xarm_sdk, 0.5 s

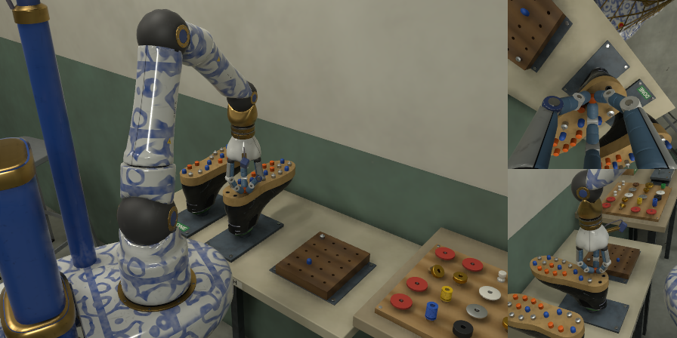R 368 239 174, -1 -1 -100, -61 80 0, 8, tips 0 -12 146, 11 6 146, -10 6 145. Base. Camera -112 -859 862, 37 80 -47, 90 -43 -2
arm.set_servo_cartesian([368.5, 238.7, 174.2, 180.0, -0.7, -142.7])
arm.set_gripper_position(46)
arm.move_thumb(0.0, -11.7, 146.0)
arm.move_index(10.6, 5.6, 146.1)
arm.move_middle(-10.1, 6.2, 145.4)
base.move(0.0, 0.0, 0.0)

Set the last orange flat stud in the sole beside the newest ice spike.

arm.set_servo_cartesian([368.5, 238.8, 173.9, 180.0, -0.7, -142.7])
arm.set_gripper_position(79)
arm.move_thumb(0.0, -15.0, 146.4)
arm.move_index(13.3, 7.0, 146.7)
arm.move_middle(-12.8, 7.8, 145.9)
